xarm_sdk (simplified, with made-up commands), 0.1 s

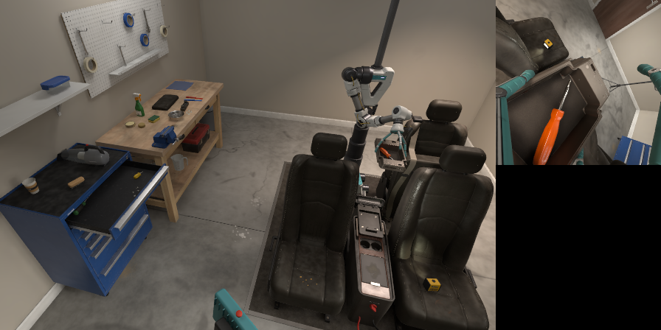R 577 80 644, 67 -9 -73, 26 -90 35, 175, tips 0 -102 194, 108 63 182, -99 61 189. Base. Camera 2275 -689 1748, -79 -10 -60, -13 99 0
arm.set_servo_cartesian([577.5, 79.6, 643.9, 154.7, -35.6, 31.3])
arm.set_gripper_position(850)
arm.move_thumb(0.0, -102.3, 193.6)
arm.move_index(107.7, 62.5, 182.0)
arm.move_middle(-98.5, 61.3, 188.8)
base.move(0.0, 0.0, 0.0)

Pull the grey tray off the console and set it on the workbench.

arm.set_servo_cartesian([575.0, 77.1, 646.3, 154.9, -35.5, 31.2])
arm.move_thumb(0.0, -82.0, 199.2)
arm.move_index(107.7, 62.6, 182.0)
arm.move_middle(-79.9, 41.3, 199.4)
base.move(-29.8, -19.2, 0.1)
